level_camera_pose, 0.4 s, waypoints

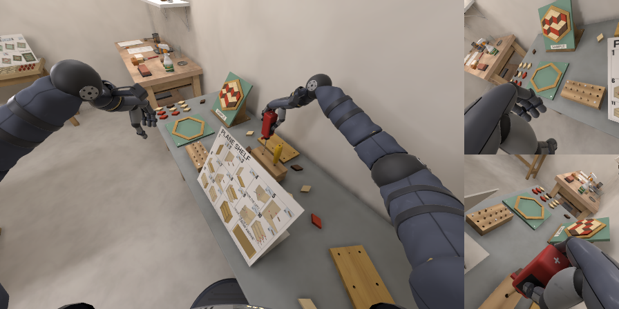R 162 420 561, -11 99 -3, -71 -5 70, 33, tips 27 28 123, 19 78 126, 3 75 125, -12 63 120, -28 71 109. L -267 331 420, 0 100 0, -10 0 -100, 42, tips 15 -18 124, 21 -75 125, 4 -75 125, -13 -75 122, -28 -77 109. Base. Head 0 47. Camera 674, 0 73 68, 100 0 0
R541605390489599497429495570033t500500500i500500500m500500500r500500500l500500500 L433583355500600500490500400042t500500500i500500500m500500500r500500500l500500500 B500500500 E500500

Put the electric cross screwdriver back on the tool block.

R541608390489599498429494570018t500547472i500463488m501487496
